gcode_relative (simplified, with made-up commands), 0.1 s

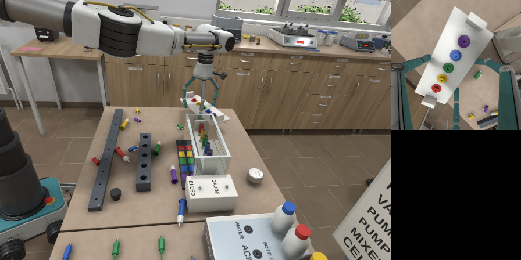R 706 -317 67, 0 0 -100, -100 5 0, 115, tips 0 -75 198, 48 31 200, -51 31 200. Base. Camera 151 -961 526, 54 63 -55, 80 -59 10

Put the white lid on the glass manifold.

G91 G1 X-0.7 Y-0.6 Z13.2 A0.1 B0.2 C-1.0 S99.8
